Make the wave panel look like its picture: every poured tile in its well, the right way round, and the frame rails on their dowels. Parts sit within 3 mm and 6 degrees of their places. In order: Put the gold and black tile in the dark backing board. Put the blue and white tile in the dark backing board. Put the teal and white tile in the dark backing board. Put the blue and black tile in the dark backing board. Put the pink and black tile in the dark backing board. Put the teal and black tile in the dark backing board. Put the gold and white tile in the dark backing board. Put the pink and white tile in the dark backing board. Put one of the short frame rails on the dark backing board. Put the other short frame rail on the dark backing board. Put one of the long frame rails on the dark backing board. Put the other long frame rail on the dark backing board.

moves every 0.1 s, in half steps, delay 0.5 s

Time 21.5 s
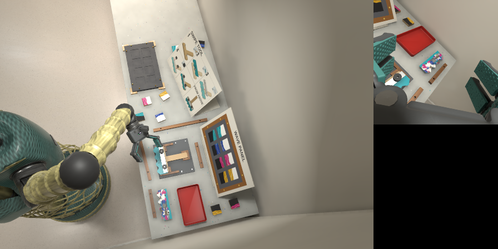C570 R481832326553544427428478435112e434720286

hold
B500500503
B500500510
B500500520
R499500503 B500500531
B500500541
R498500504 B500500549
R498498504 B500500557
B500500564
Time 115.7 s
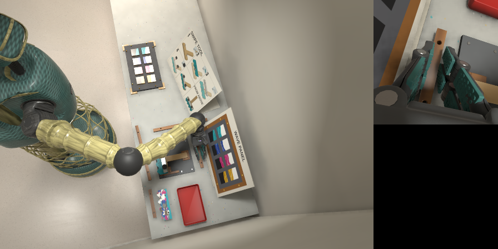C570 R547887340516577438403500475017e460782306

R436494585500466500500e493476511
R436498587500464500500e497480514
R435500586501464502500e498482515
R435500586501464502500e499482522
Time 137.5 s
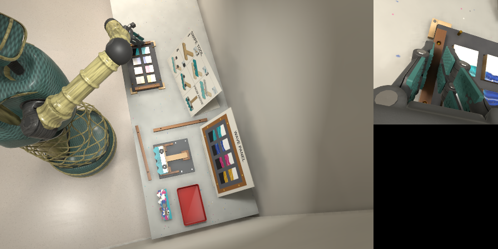C570 R451888523561578514523499403022e445769424

R500488500
R500468500
R501448486500504500515e499466470
R502434461500508500500e503458454
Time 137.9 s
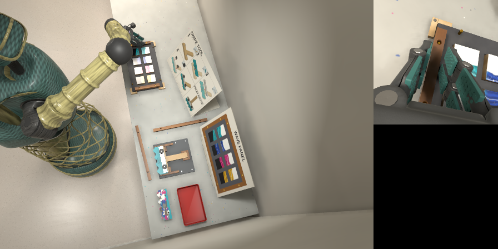C570 R451888523561578514523500403023e445769424

R508440435500514500500e505452441
R512460411500520500500e507456438
R512478400500524500500e510464438
R513490392498526501500e511470440
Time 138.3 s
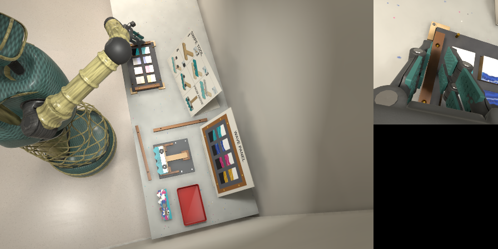C570 R451882522561578513522500402026e444765421

R513498390498526501500e511474440
R514502387498526501500e512478439
R514502387498526501500e511480437
R514500387498526501500e510480436
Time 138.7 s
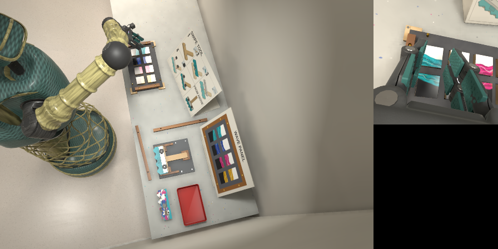C570 R453872501563578505507501400038e445755408

R513500385498526501500e509482434
R512500388498526501500e507484433
R514502387498528501500e506488431
R512500388498526501500e506488429
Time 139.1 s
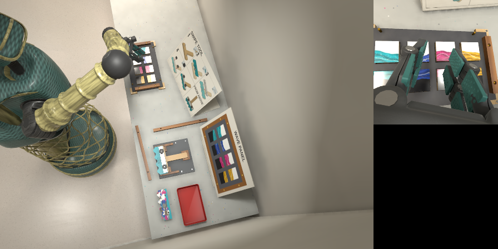C570 R456872477562578493488501401038e448750394

R512500388498526501500e505488427
R512500388498526501500e503490424
R512502388497526499500e502494422
R512500388499526498500e498494419
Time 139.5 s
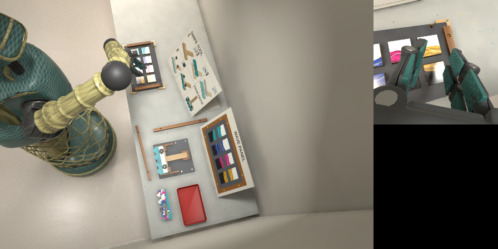C570 R458872456559579483472501404038e449746379

R512500388500528500500e496494416
R513500390498528501500e494496415
R512502388498526501500e491500410
R512500388498526501500e487502408
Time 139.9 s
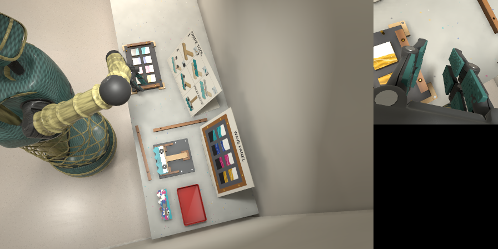C570 R461872428554579471453500412038e450744361

R512500388498526501500e483504405
R511500389498526501500e480506405
R511500389499526498500e475508403
R513500390499526498500e472510403
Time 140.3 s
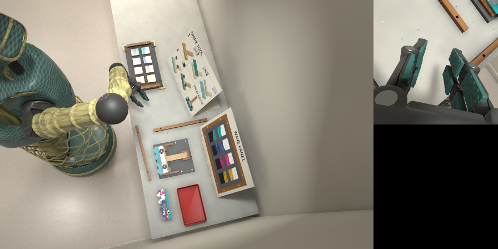C570 R463872407548579463438501421038e448744342

R513500390498526501500e467514401
R512500388498526501500e462516401
R511500389498526501500e458518402
R512500391497526499500e455520406
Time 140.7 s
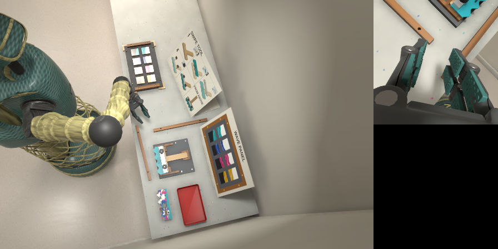C570 R466872383540579455425501434038e443745320

R511506393499524498500e454524411
R511512398500524500500e457528421
R509522410498522501500e471532436
R509538425497518499500e488536456
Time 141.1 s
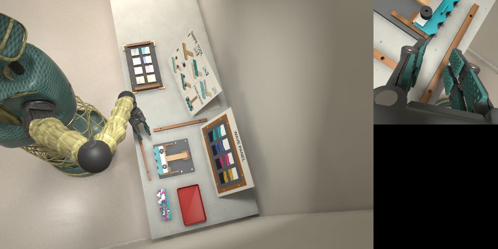C570 R469872355529580447412500452038e434748297

R507546449497512499500e502530476
R503540475e513522495
R499526491
R499510498
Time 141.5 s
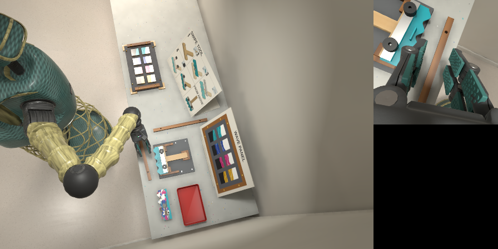C570 R470876334520580443406500467038e425755279

hold
hold
R499516505500502500500
R498532508
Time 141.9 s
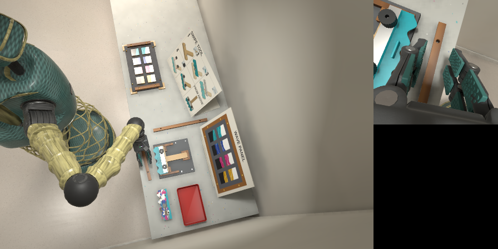C570 R471883329518579442404500470038e426760276

R498538508e530518515
R498530504e522520506
R498518501
R500508500
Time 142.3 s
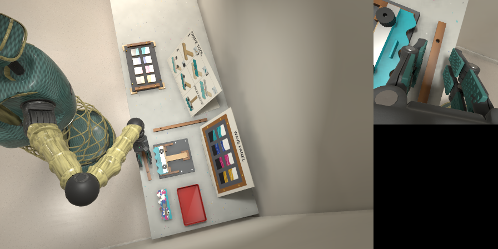C570 R471886329518579442404500471038e428761277

hold
R499500503
R499498503500500500471
hold
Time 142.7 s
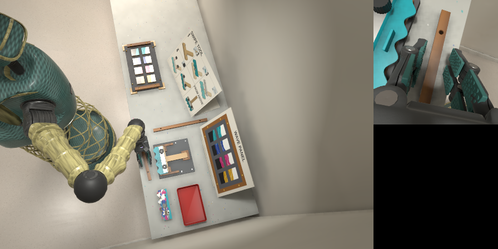C570 R471891330518579442404500471038e433764279

hold
R499500498
hold
hold
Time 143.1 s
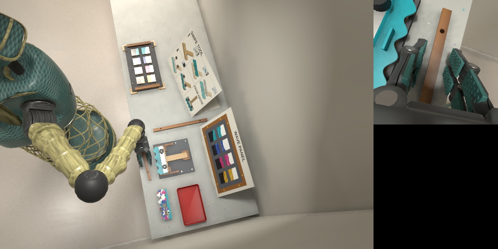C570 R471892330518579442404500471026e433764280

hold
hold
R499480503
R499456505e473478490
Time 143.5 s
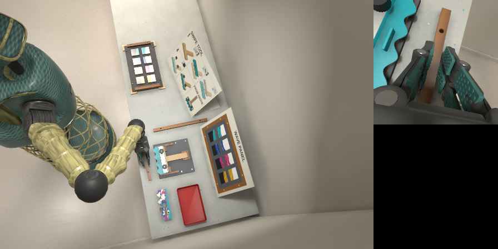C570 R471891330518579442404500471017e433764279

R499432514500494500500e462468488
R499422526500486500500e461460498
R503430545500478500500e475458513
R504448561498470501500e492464526
R503472568498466501500e510474536
R503488571500464500500e517482536
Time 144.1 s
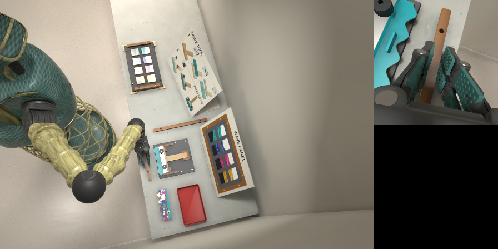C570 R471885331518580442404500470017e428760278

R503496571502462499500e520486537
R503500571502462499500e522488536
R504502572503462501500e521492534
R502500573503462501500e518494534
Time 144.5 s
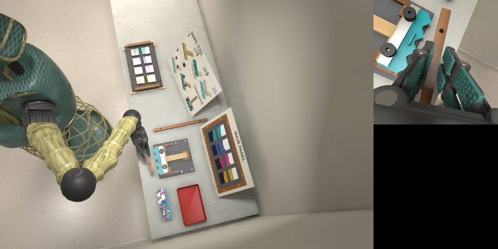C570 R471872343530579447413499450017e425752283

R502500573502462499500e519494533
R502500573502462499500e519496533
R502502573501462502500e517496532
R504502572501462502500e515498529
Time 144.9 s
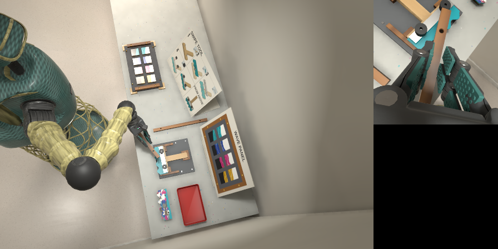C570 R472871357542579456428500431017e430749292

R504500572503462501500e514498527
R501500572502462499500e514500524
R502500573502462499500e514502524
R502500573503462501500e513502522
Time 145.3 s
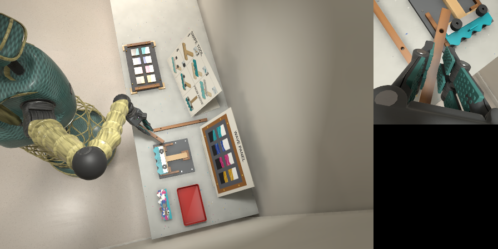C570 R473871375554579471453499412017e435747300

R502500573501462502500e513500522
R501500572501462502500e513502522
R502500573503462501500e512504521
R502500573503462501500e512504521
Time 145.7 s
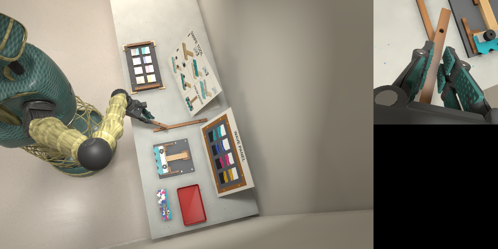C570 R474871391560579487480499402017e439746307

R502500573502462499500e512506521
R502500573502462499500e512506521
R502500573501462502500e512506521
R502498573501462502500
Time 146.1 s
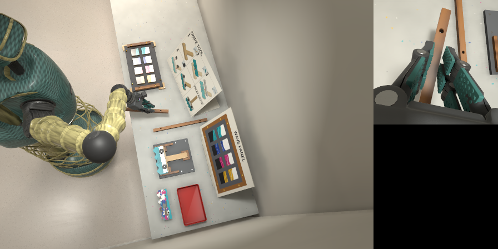C570 R474871407561580504508499400017e442746313

R501500572503462501500
R501500572503462501500
R501500572501462502500
R504498572500462500500e511500533
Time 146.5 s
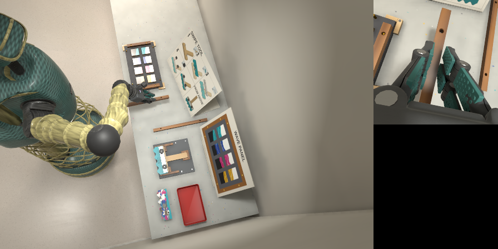C570 R475871421558579519532499405017e444747320

R502498573502462499500e512502535
R501500572503462501500e507496543
R501500572501462502500e501488553
R502500573501462502500e497482562
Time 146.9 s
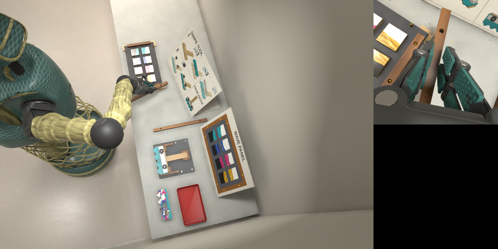C570 R475871436550580534557499418017e446746327

R502500573503462501500e490476576
R501500572502462499500e480466591
R503498571500462500500e465458609
R503498571500464500500
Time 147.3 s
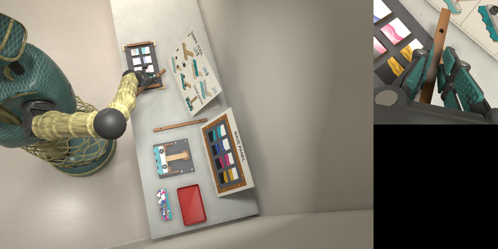C570 R476871452538580547578499437017e448744338

R502498573500464500500
R501498572500464500500e446474635
R501500572500464500500e464496612
R502502569500464500500e481512593
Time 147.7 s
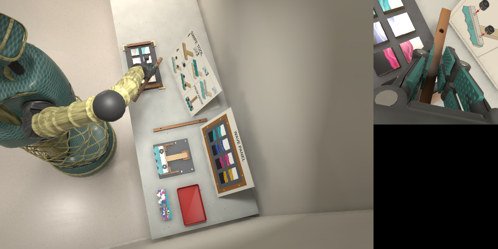C570 R476872468523580556593499462017e444737358

R504506565500464500500e493524579
R500514563500466500500e504534565
R500530554502472499500e519544551
R501544544502478499500e530550543
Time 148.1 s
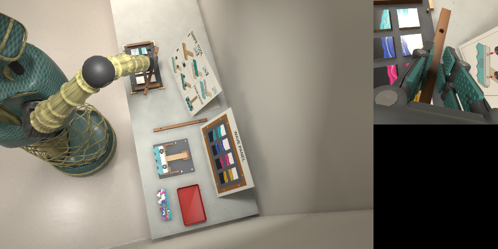C570 R476871486505580560600500492017e433732386

R501542525503488501500
R500534507
R499516498500500500500
R499504498
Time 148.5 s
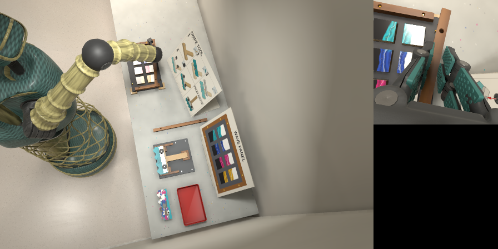C570 R476875499489580559598500518017e434738402

hold
R500500500
R502500499
R501504502
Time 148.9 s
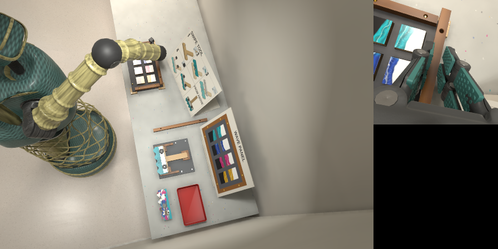C570 R476882503486579559597500523017e439745405

R500508504
R500510504
R500510500
R499510498
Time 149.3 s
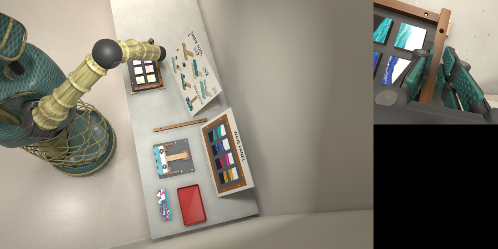C570 R476882503486580559597500523017e439745405

R499510498
R500514500
R501516502
R501512502
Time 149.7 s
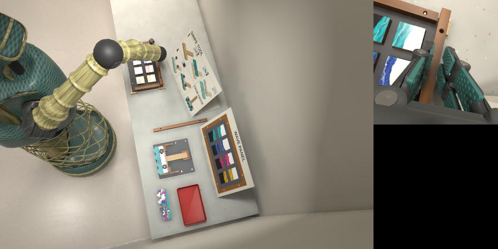C570 R477885503486580559597500523017e440747406

R501510502
hold
hold
R501508502500500500510
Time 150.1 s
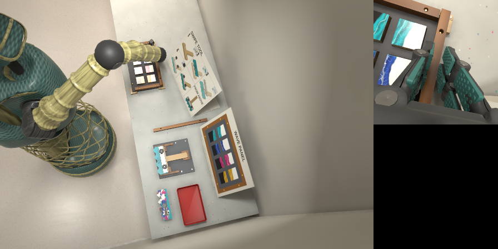C570 R476887503486580559597500523017e441748406

R501508502500500500506
hold
hold
R499484498
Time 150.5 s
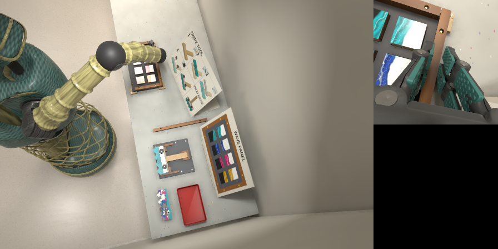C570 R476887503486580559597500523017e442749406

R501466497499502498500
R509452480500508500504
R522450454500518500500
R539458428500528500500
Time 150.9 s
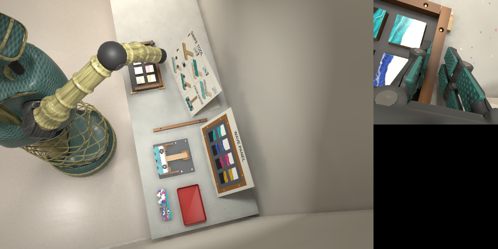C570 R477889503486580559597500523023e442749406

R545474415502534499500
R549490410502538499500e521482406
R551498406500538500500e523490402
R550500405501538502500
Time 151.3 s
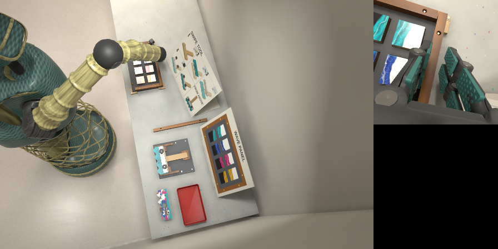C570 R479880498490580560599500516027e438742401

R549500403500538500500
R551500402500540500500
R550500405500538500500
R550500405500538500500
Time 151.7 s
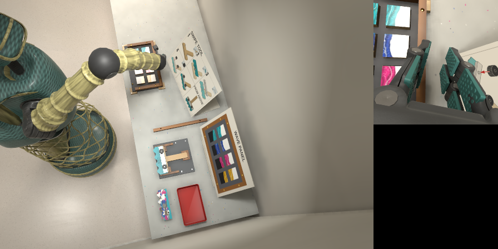C570 R490876479507579561599499489027e441737382

R551500406500538500500
R551498406499538498500
R550500407499538498500
R550500407500538500500
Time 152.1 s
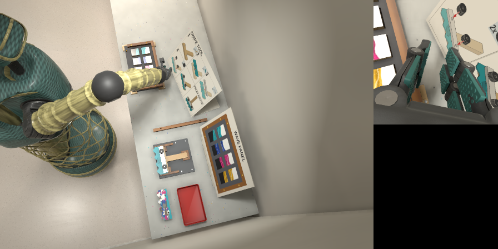C570 R499876460522578558593500464027e446740356

R551500406500540500500
R552498404499540498500
R550498405499540498500
R551500406499538498500e492520444
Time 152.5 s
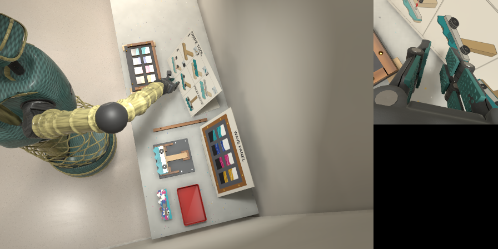C570 R510876438538578549579500439027e449748330

R549504410499536498500
R545512415499536498500
R540520423499532498500
R532528441500524500500e507528477
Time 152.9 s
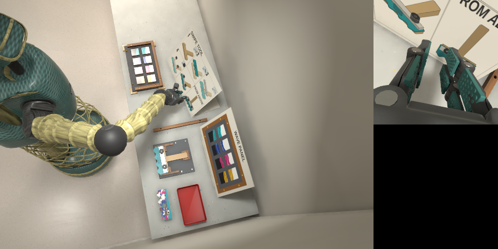C570 R522876414552578534555500416027e448753314

R518530468500514500500e512530486
R509524488499508498500
R502510499
hold
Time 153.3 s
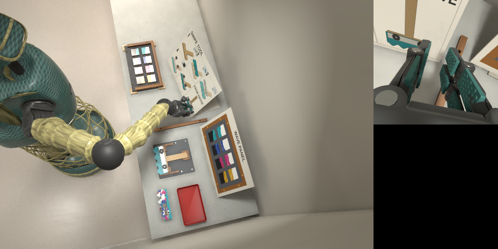C570 R531878397559578521534500406027e447758305

hold
hold
hold
hold
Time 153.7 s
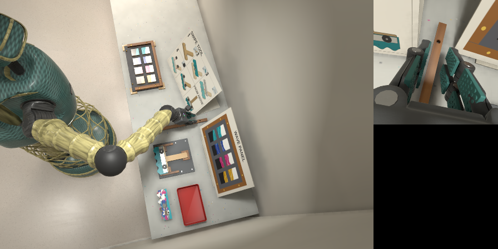C570 R535884390561577515524500403027e449763303

hold
R498498504
hold
hold
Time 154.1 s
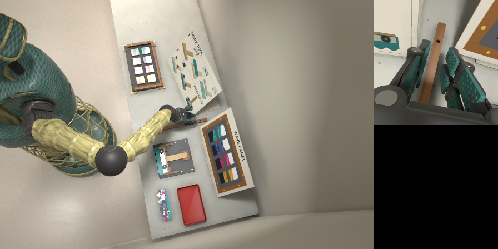C570 R535884390562577515524500403027e449763303

hold
R497516495
R493532492
R496536493
R498530497
